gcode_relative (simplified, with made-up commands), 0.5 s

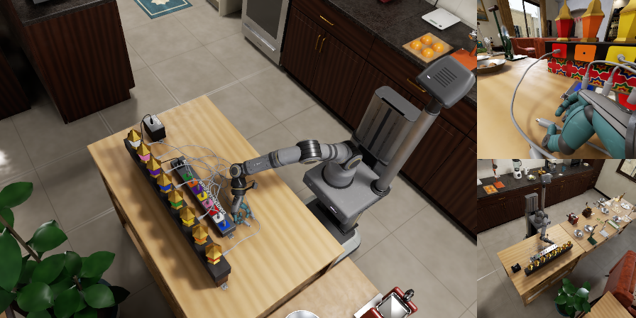R 550 -54 17, -19 66 -73, 98 21 -6, 10, tips 14 23 90, 15 54 91, 5 36 62. Base. Camera 1063 494 1444, -38 -47 -80, -82 57 5

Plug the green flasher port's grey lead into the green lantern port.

G91 G1 X0.1 Y2.1 Z-10.4 A0.0 B0.0 C0.0 S10.2
M100 (thumb) 0.1 -0.6 -0.5
M100 (index) 0.1 0.5 -0.4
